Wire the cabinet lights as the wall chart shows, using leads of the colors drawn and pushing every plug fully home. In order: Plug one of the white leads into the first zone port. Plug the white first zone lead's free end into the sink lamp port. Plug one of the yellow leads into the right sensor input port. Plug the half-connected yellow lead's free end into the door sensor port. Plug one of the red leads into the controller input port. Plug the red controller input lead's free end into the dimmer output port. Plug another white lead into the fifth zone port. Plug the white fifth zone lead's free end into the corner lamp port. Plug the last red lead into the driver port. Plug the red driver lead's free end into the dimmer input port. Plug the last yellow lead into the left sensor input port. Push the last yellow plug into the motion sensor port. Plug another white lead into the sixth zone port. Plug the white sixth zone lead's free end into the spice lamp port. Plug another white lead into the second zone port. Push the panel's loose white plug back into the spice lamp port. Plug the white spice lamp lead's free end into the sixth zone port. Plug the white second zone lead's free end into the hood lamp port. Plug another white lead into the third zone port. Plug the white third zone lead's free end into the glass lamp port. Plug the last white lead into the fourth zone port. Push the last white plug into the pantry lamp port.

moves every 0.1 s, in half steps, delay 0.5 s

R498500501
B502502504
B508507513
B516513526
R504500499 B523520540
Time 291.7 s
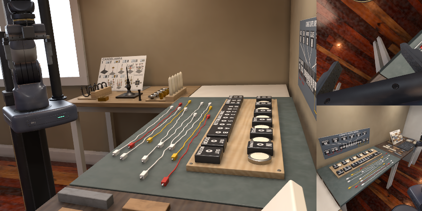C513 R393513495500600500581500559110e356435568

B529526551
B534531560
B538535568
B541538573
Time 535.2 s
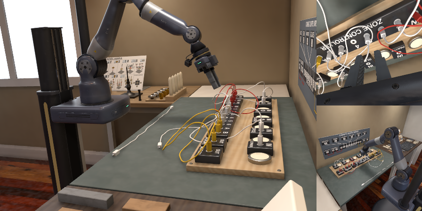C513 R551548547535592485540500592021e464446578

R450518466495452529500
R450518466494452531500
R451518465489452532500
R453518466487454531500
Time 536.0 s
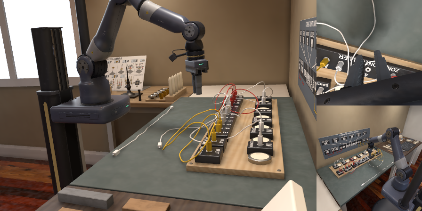C513 R528554530494600498463500593021e469453567

R453518466475454523500
R451516465472456520500
R450516466469456519500
R448518464467456516500
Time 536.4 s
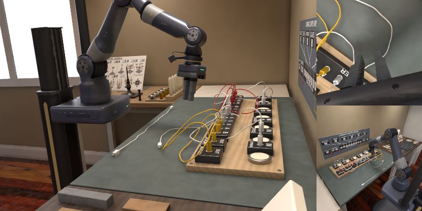C513 R519558524478596482437500577021e471454568

R446522461466456515500
R445526460466456512500
R454532462468458508500
R464538465470464504500
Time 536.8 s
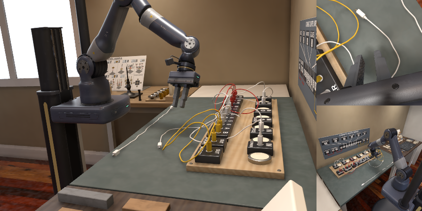C513 R508562516474584452412500548021e470453570

R476542470480476501500
R486542476490488500500
R491534479
R494520487499498498500
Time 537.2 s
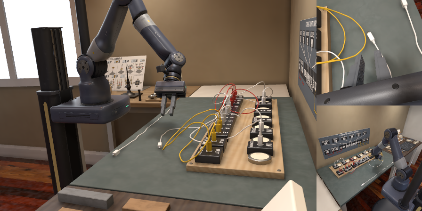C513 R498567508484569429402499521021e471454568

R498508494
R499502498500500500500
hold
hold
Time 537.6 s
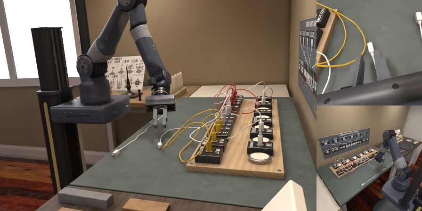C513 R494576502495559419400500506021e476462561

R495504484
R492510468
R492522461
R494530461
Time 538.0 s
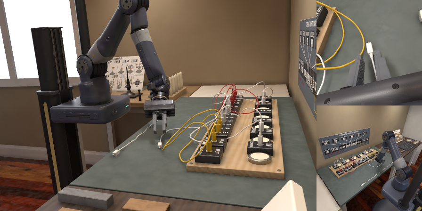C513 R494578500496559419400500505021e476463560

R495526471
R498516484
R498508494
hold
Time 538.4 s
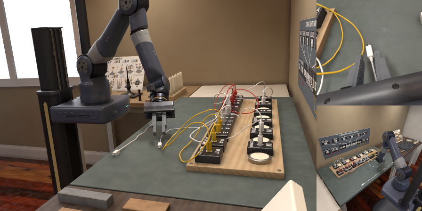C513 R493580495496559419400500505021e476465555

hold
hold
R498498501500500500479
hold
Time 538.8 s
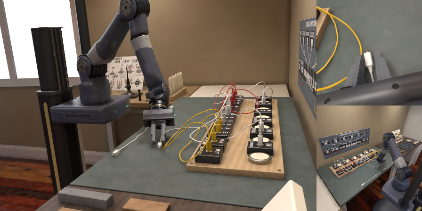C513 R492585490495559419400500505021e477469551

hold
hold
hold
hold
R500482500
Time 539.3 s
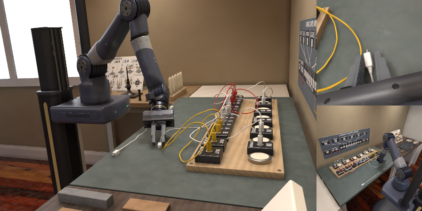C513 R492585490495559419400500505013e477469551

R503460500503502498500
R507436502512506493500
R517422505518512488500
R543420509526516484500
R568428515531518481500
R585434519534520478500
